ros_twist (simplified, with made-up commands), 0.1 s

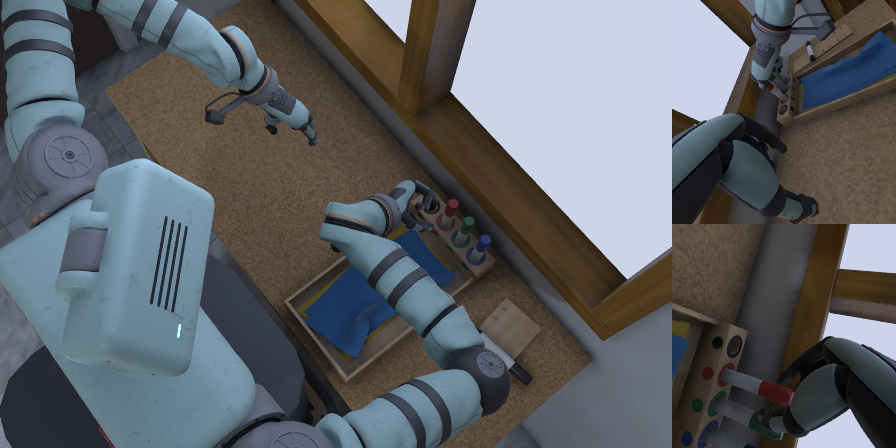R 496 -37 138, 46 -58 -67, 78 63 -2, 19, tips 13 18 104, 13 61 105, 5 37 62. L 396 206 172, 0 0 -100, -55 84 0, 37, tips 12 -6 105, 13 -73 106, 5 -36 62. Base. Camera 95 -282 1352, 21 26 -94, 78 -63 0

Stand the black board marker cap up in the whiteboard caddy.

right_twist: {linear: {x: -0.122, y: -0.043, z: 0.041}, angular: {x: 0.63, y: 0.25, z: -0.25}}
right_gripper: {position: 0.021}
right_thumb: {thumb_x: 0.002, thumb_y: -0.014, thumb_z: 0.000}
right_index: {index_x: 0.000, index_y: 0.000, index_z: 0.000}
right_middle: {middle_x: 0.000, middle_y: 0.000, middle_z: 0.000}
left_twist: {linear: {x: 0.000, y: 0.000, z: 0.000}, angular: {x: 0.00, y: 0.00, z: 0.00}}
left_gripper: {position: 0.037}
left_thumb: {thumb_x: 0.000, thumb_y: 0.000, thumb_z: 0.000}
left_index: {index_x: 0.000, index_y: 0.000, index_z: 0.000}
left_middle: {middle_x: 0.000, middle_y: 0.000, middle_z: 0.000}
cmd_vel: {linear: {x: 0.000, y: 0.000}, angular: {z: 0.00}}
